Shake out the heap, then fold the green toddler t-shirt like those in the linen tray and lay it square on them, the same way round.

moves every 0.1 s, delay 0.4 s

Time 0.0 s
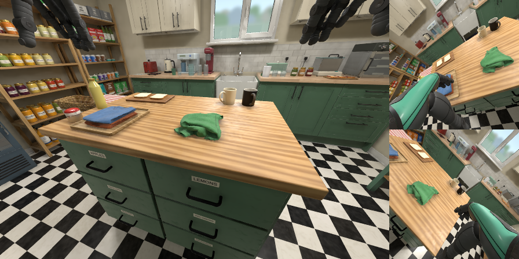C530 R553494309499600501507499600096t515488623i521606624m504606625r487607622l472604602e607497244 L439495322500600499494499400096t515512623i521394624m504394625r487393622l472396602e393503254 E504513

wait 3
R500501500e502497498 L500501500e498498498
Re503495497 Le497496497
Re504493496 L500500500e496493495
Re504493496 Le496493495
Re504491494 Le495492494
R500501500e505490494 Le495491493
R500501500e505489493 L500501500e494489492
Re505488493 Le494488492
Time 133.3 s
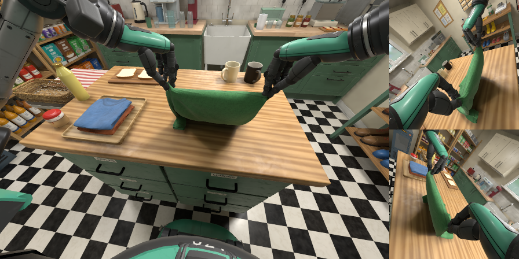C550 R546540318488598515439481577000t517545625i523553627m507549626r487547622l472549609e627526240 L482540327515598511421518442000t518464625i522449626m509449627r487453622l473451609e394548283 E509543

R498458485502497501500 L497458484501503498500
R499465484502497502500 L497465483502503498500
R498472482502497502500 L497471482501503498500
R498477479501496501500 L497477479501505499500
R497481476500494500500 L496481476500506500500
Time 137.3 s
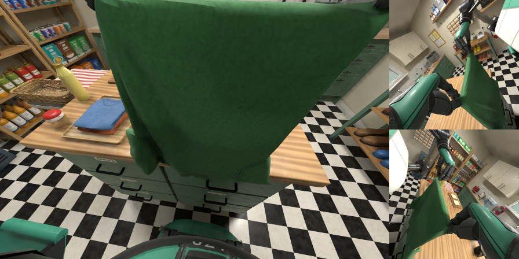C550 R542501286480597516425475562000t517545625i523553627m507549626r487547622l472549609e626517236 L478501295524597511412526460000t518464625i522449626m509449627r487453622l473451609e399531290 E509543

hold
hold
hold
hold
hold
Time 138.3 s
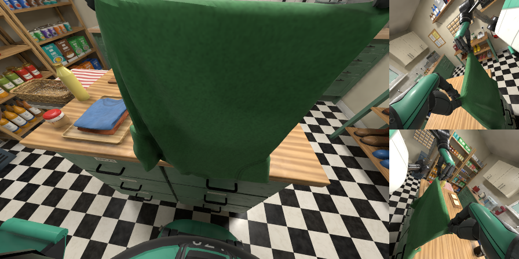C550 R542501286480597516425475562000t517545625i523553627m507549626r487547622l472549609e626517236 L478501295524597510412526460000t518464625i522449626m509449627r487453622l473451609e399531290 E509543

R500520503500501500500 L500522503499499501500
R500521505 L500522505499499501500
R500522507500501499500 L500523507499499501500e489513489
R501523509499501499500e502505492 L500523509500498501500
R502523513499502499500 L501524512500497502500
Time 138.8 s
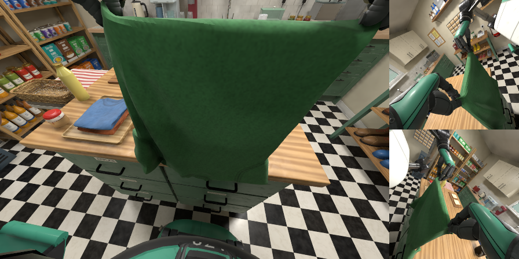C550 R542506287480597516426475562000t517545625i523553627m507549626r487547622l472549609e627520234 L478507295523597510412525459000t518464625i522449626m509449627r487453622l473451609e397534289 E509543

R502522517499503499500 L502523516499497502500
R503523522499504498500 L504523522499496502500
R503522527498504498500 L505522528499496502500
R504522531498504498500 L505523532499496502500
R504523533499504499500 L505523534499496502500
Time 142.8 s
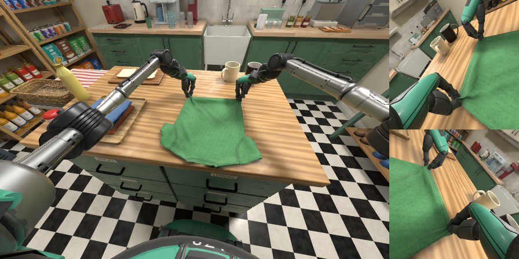C550 R554594381500600500446500584000t517545625i523554627m508549626r487547622l472549609e594543282 L490595389500600500426500432000t518464625i522449626m509449627r487453622l473451609e432559302 E509543

L500505500t499485494i498503498m496499498r500493500l497491501
L499506500t498508499i499485500m497484499r499482501l498480501
L499505500t498517500i500480500m500479500r500480500l500478500
Lt499520500i500480499m500480499r501486500l502486499
L500501500t500511500i500489499m500491499r501491499l501493499
L501500500500500499500t500503500i500497500m500497500r500494500l501497499
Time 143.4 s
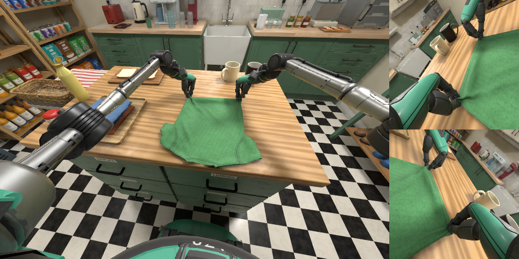C550 R554594381500600500446500584000t517545625i523554627m508549626r487547622l472549609e594543282 L490597389500600500426500432000t516462625i521447626m504448626r487449622l471445610e432560302 E509543

Lt500499500
L500499500i500501500r500498500
Lm500501500
hold
hold
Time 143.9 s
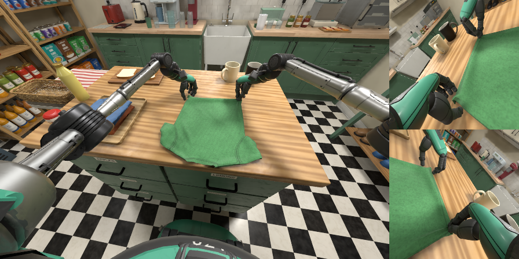C550 R554594381500600500446500584000t517545625i523554627m508549626r487547622l472549609e594543282 L490598389500600500426500433037t515479624i521427626m504427625r487427622l472426609e432560301 E509543

L499494500
L498488500
L499480500500501500500
L500475497500502500500
L503470493500504500500
L504469490500504501500
L503479492
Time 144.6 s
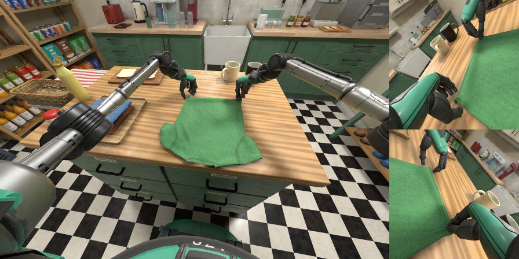C550 R554594381500600500446500584000t517545625i523554627m508549626r487547622l472549609e594543282 L489594389500600500426500433036t515479624i521428625m504428625r488427622l472425609e432558302 E509543

L501491496500501500500
hold
hold
hold
hold
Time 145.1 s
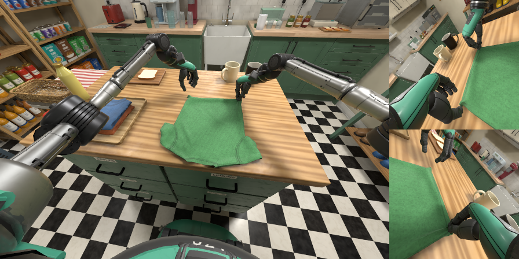C550 R554594381500600500446500584000t517545625i523554627m508549626r487547622l472549609e594543282 L491583387500600500423500436036t515479624i521428625m504428625r488427622l472425609e431555303 E509543

L504497491500502500500
L509495482500504500500e491501498
Re501495500 L513493474500506500500
L515492469500507500500
L518492465499508500500
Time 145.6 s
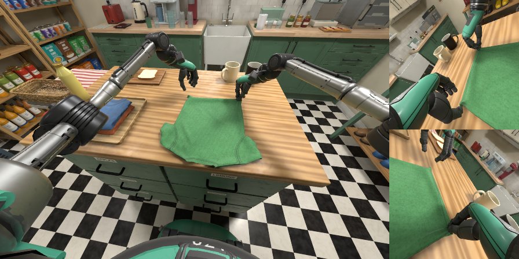C550 R554594381500600500446500584000t517545625i523554627m508549626r487547622l472549609e594543282 L491582385500600500422500437036t515479624i521428625m504428625r488427622l472425609e430555303 E509543

L521493461499508500500
L524494458499509500500
L527495455500510500500
L529496454500511500500
L531497453499512500500
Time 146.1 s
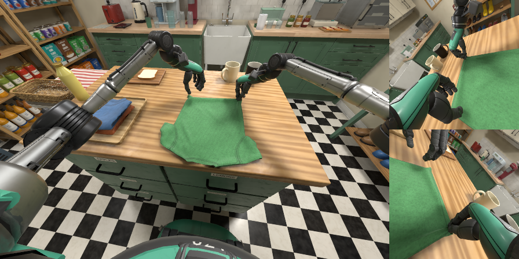C550 R554594381500600500446500584000t517545625i523554627m508549626r487547622l472549609e594542282 L500579370500600500415500447036t515479624i521428625m504428625r488427622l472425609e425558300 E509543

L533499452499512500500
L534500453499512500500
L535502454500511500500
L536505455499511500500
L536508458499511499500
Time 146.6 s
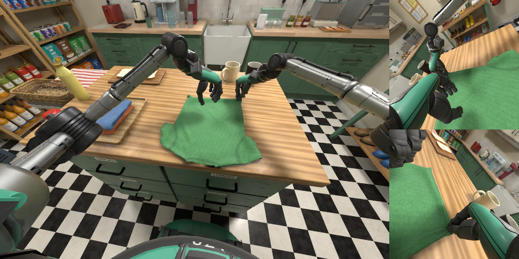C550 R554594381500600500446500584000t517545625i523554627m508549626r487547622l472549609e594542282 L515577346500600500407500464036t515479624i521428625m504428625r488427622l472425609e427562299 E509543

L535510461499511499500
L534511464500510500500
L532511467500509500500
L529511471500508500500
L526511474500507499500e518502499
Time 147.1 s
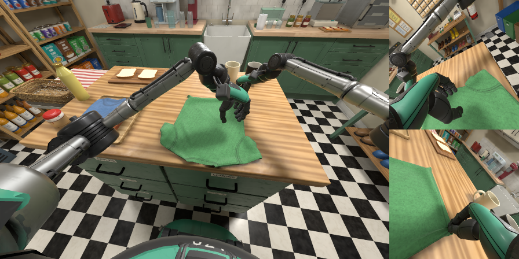C550 R554594381500600500446500584000t517545625i523554627m508549626r487547622l472549609e594542282 L535581323500600499401500485036t515479624i521428625m504428625r488427622l472425609e437565300 E509543

L522509479500506499500
L518508483500505499500
R500500500 L510505490
hold
hold
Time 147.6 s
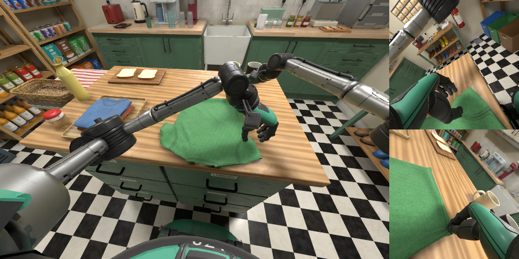C550 R554594381500600500446500584000t517545625i523554627m508549626r487547622l472549609e594542282 L548586311500600500400500497036t515479624i521428625m504428625r488427622l472425609e447567300 E509543

hold
hold
L501504499t500498500i500502500m500502500r500503500l500502500
L501508499t500494499i500503499m500502499
L501512498t500498500i500502500m500502500
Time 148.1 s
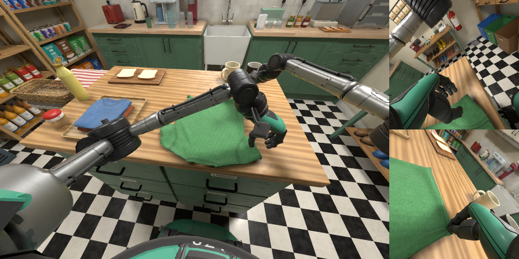C550 R554594381500600500446500584000t517545625i523554627m508549626r487547622l472549609e594542282 L551588308500600500400500499036t515479624i521428625m504428625r488427622l472425609e449568299 E509543

L501514498t500493499i500503500m500502500
L502516498t501486497i500507499m500504499
L502516498t500502500i500500501m499500500
L502513498t500506501m500499500
L501510498501500501500i500496501
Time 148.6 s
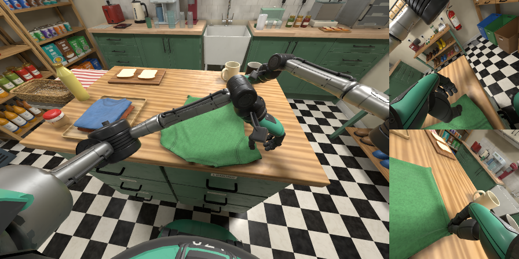C550 R554594381500600500446500584000t517545625i523554627m508549626r487547622l472549609e594542282 L551593308500600500400500499027t515473624i521431625m504431625r488430622l472427609e449570298 E509543

L500505499
L500502499
hold
hold
hold
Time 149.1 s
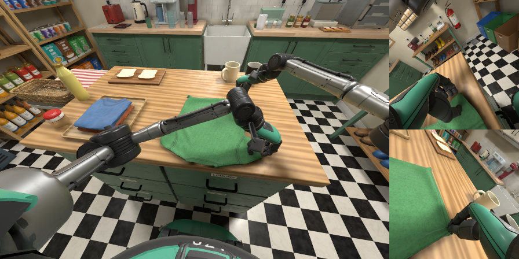C550 R554594381500600500446500584000t517545625i523554627m508549626r487547622l472549609e594542282 L552598307499600500400499499030t515476624i521430626m504430625r488430622l472427609e449572297 E509543

Lt500495500i500506499m500504500r500505500l500505500
hold
Li500505500m500504500r500505500l500505500
Lt500497500i500504500m500504500r500505500l500505500
L500500500t500497500m500504500r500505500l500505500
L500501500t500497500i500505500m500504500r500505500l500505500
Lt500497500m500504500r500505500l500505500
L500501500t500496500i500504500m500504500r500505500l500505500
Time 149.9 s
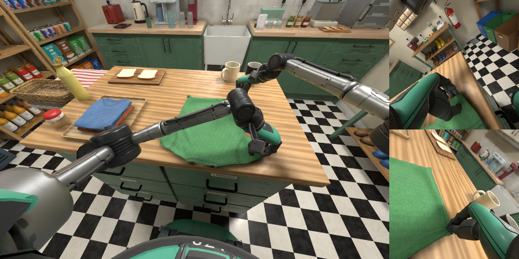C550 R554594381500600500446500584000t517545625i523554627m508549626r487547622l472549609e594542282 L552598307499600500400499499021t515471624i521436625m504435625r488435622l472433609e449572297 E509543

L500501500i500505500m500504500r500506500l500505500
L500502500t500496500i500505500m500505500r500506500l500505500
Lt500496500i500505500m500505500r500506500l500505500
Lt500496500i500505500m500505500r500506500l500505500
Lt500495500i500506500m500505500r500505500l501505500
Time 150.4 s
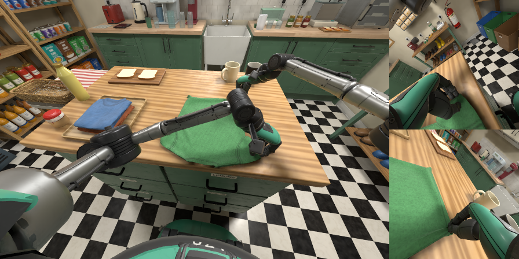C550 R554594381500600500446500584000t517545625i523554627m508549626r487547622l472549609e594542282 L552599307499600500400499499009t515466624i521443625m504442625r488444622l472442609e449572297 E509543

Lt500494500i500506499m500505500l501505500
L500501500t500493499i500506498m500506499
Lt500495499i500504499m500502499
Lt501482494i499511496m500505497
Lt503470487i498517493m500507496
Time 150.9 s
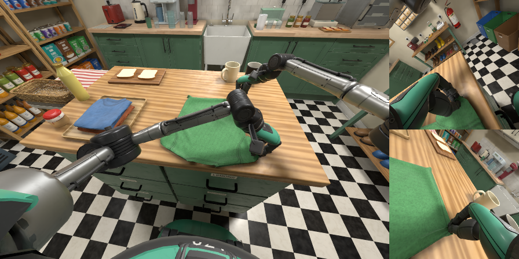C550 R554594381500600500446500584000t517545625i523554627m508549626r487547622l472549609e594542282 L552599307499600500400499499002t515464625i521448626m504447626r488452622l472448609e449573297 E509543

Lt504462481i497522490m501509495
hold
hold
hold
hold
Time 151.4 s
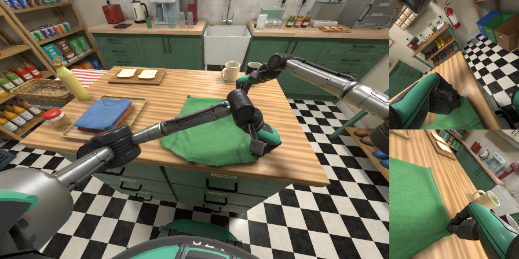C550 R554594381500600500446500584000t517545625i523554627m508549626r487547622l472549609e594542282 L552599307499600500400499499000t515463625i521449626m504451625r488453622l473451609e449573297 E509543

Lm500509495
L500500499
L500501499
hold
hold
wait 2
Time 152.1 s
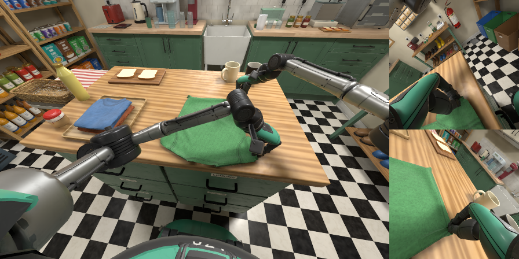C550 R554594381500600500446500584000t517545625i523554627m508549626r487547622l472549609e594542282 L552599307499600500400499499000t516463625i522449626m506451625r488453622l473451609e449573297 E509543

L500500500
hold
L500501500
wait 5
R499498500 L498496500
R499496500 L497492500
R498495501 L495487501500500501500
R497495501 L494485501500500502500
R495494501 L492483501500500502500
R495494501 L490484502499500502500
R494494501500501501500 L487484503
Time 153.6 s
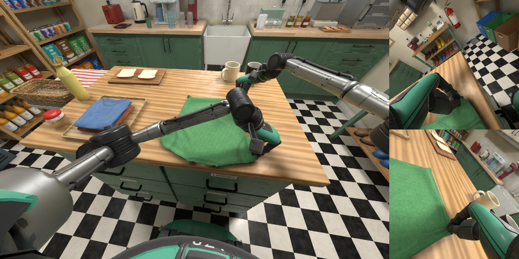C550 R554593381500600500446500584000t517545625i523554627m508549626r487547622l472549609e594541282 L551597307499600500400499499000t516463625i522449626m506451625r488453622l473451609e448572297 E509543

R494494501 L485484503500500501500
R491494501 L482484504500500500500
R490494502501501500500 L479485504500500499500
R488495502502501501500 L476487505500500498500
R487495502502501501500 L474490505500500497500
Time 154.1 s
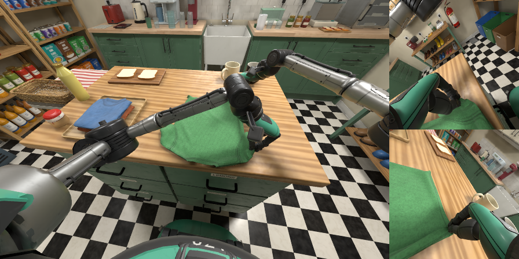C550 R551591382499600500447499585000t517545625i523554627m508549626r487547622l472549609e593540283 L546589308496600500400496499000t516463625i522449626m506451625r488453622l473451609e445568299 E509543

R487497502502501501500 L473494506500500496500
R487499502502501501500 L473499506500500494500
R487502502502501501500 L474505506499500493500
R487503502502501501500 L474508506500500493500
R488504502501501501500 L476509505500500493500
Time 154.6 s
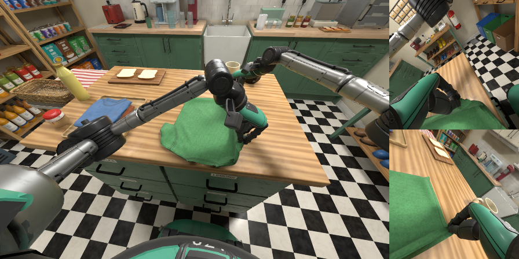C550 R546588383498600502448497585000t517545625i523554627m508549626r487547622l472549609e591540284 L535583311500600500400500499000t516463625i522449626m506451625r488453622l473451609e434568298 E509543

R490505502501501501500 L478510505500500493500
R491505502501501501500 L481512504499500493500
R492506501501501501500 L484513504500500493500
R493506501501501501500 L487513502500500494500
R495506501 L489513502500500495500
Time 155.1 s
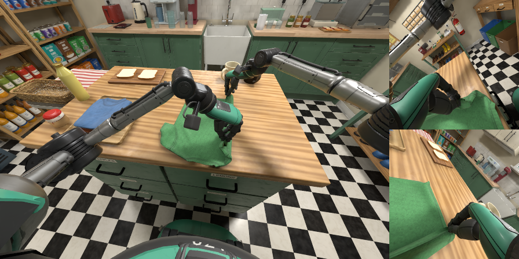C550 R539589384497600505449494586000t517545625i523554627m508549626r487547622l472549609e589541285 L522585313513599500401513499000t516463625i522449626m506451625r488453622l473451609e418573289 E509543

R496505501501501500500 L491512502500500496500
R497505500501501500500 L493510501500500496500
R498503500 L496506501
L498502500
hold
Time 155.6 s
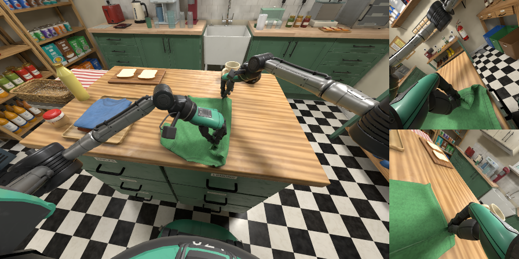C550 R536593385495600507451492587000t517545625i523554627m508549626r487547622l472549609e587543286 L515592315524597500403524499000t516462625i522449626m506450625r488453622l473451609e409576281 E509543

hold
hold
hold
hold
hold
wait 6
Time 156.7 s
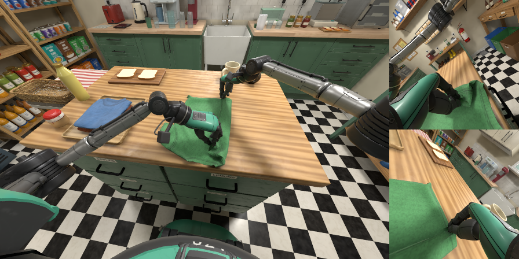C550 R535594385495600507451491587000t517545625i523554627m508549626r487547622l472549609e587543286 L514594315526597500403526499000t516462625i522449626m506450625r488453622l473451609e407576279 E509543

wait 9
R499502500499500499500 L499502500500500502500
R498505500 L498503501500500503500
R498506500498500499500 L498504501500500504500
R498506500498500499500 L498504501500500504500
R499503500 L499503500
hold
R500500499500500499500
hold
hold
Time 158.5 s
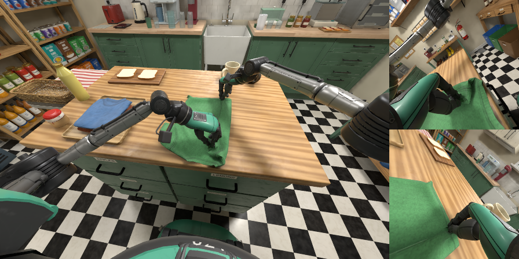C550 R534596385497600505451494587000t517545625i523554627m508549626r487547622l472549609e584544287 L513596315521598500402521499000t516462625i522449626m506450625r488453622l473451609e408576280 E509543

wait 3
Lt504466483i497519491m498507496r500499500l499498500
Lt502483492i499503498m498497498r499490501l499493501
Lt500505498i499489500m498486500r499478502l498484501
Lt500516500i499486499m500482501r500479500l500477500
Lt500520501i499482499m500483501r501487499l501483499
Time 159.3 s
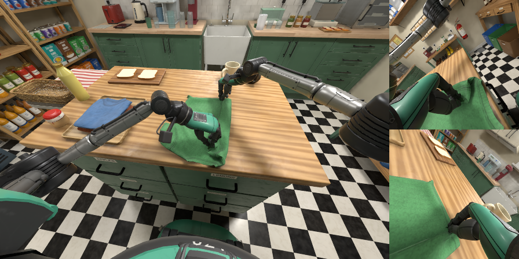C550 R534596385498600505451495587000t517545625i523554627m508549626r487547622l472549609e584543287 L513596315521598500402521499000t515462625i522449626m506450625r488453622l473451609e408576280 E509543

Lt500513501i500488499m500491500r501495498
Lt500504500i500494500r500498499
hold
Lt500499500i500501500
Li500501500
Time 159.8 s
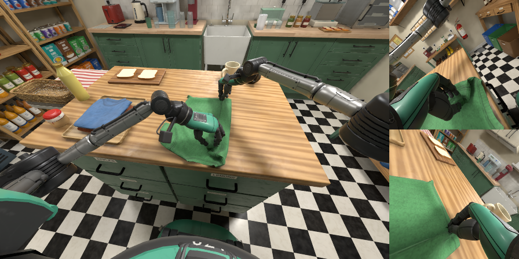C550 R534596385498600505451495587000t517545625i523554627m508549626r487547622l472549609e584543287 L513596315521598500402521499032t515477624i521430625m504430625r488430622l472427609e408576280 E509543

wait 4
L498499500500500501500
L495499501500500502500
L491498502500500504500
L488497503500500505500
L486495503500500506500
L485491503500500506500
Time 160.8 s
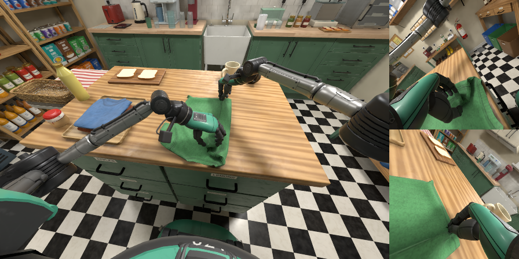C550 R534596385498600505451495587000t517545625i523554627m508549626r487547622l472549609e584543287 L511596316519598500402519499032t515477624i521430625m504430625r487429622l472427609e408575280 E509543

L486485503500500507500
L488479503500500508500
L492474502500500507500
L497472501500500506500
L500477500500500505500
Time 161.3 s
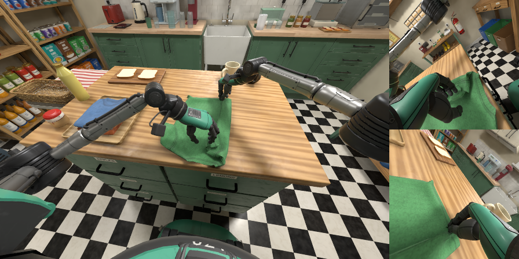C550 R534596385498600505451495587000t517545625i523554627m508549626r487547622l472549609e584543287 L505592317509600500400509499032t515477624i521430625m504430625r487429622l472427609e406571282 E509543

L501487500
hold
hold
hold
L506501499t500498500i500501500m500501500r500502500l500502500
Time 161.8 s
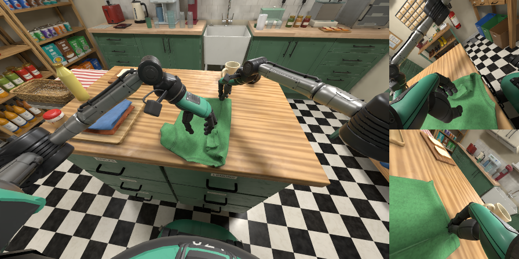C550 R534596385498600505451495587000t517545625i523554627m508549626r487547622l472549609e584543287 L502581318500600500400500499032t515477624i521430625m504430625r487429622l472427609e409566288 E509543

L513503497500501500500t500496499
L518505496t501487497i500506499m500503499
L520508496500501500500t500498500i500501500m500500501
L521511496500502500500t500492498i500504499m500502499
L520514496t499506502i500498501m500500501
L517515496
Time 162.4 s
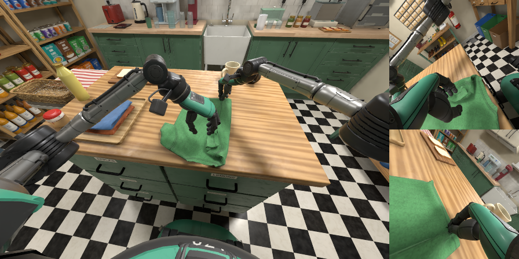C550 R534596385498600505451495587000t517545625i523554627m508549626r487547622l472549609e584543287 L508583317500600500400500500022t516469623i521433625m504431624r487431621l472429609e412567290 E509543

L513517496500501500500
L509518497500501501500
L506519498500501503500
L504517499501500503500
L502514499501500503500
